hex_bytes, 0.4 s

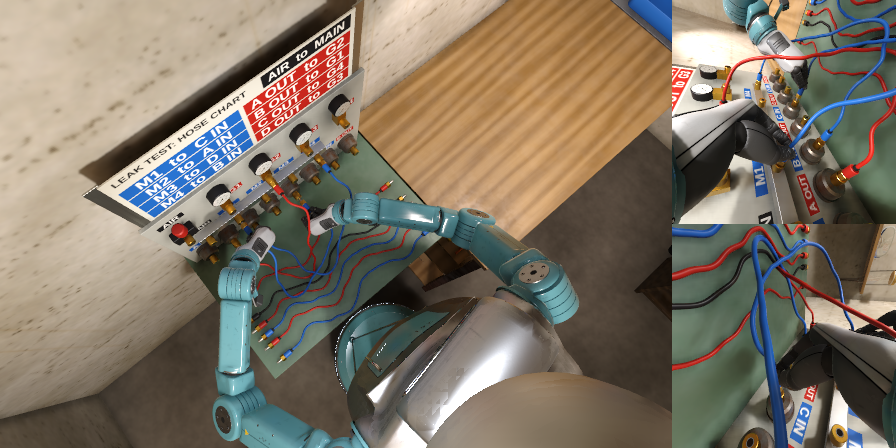R -72 1163 331, -41 71 58, -73 14 -67, 0, tips 14 37 126, 17 54 126, 6 44 67. L -214 1064 237, -43 83 36, -66 -2 -75, 0, tips 12 -40 125, 16 -54 126, 6 -46 63. Base. Camera 2104, 0 97 25, 100 0 0

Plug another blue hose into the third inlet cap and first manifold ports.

7C17EF849800800800FFF80080080080080080080080081874880A873800800800FFF80A7C97D980E8427D88008008007FB800800
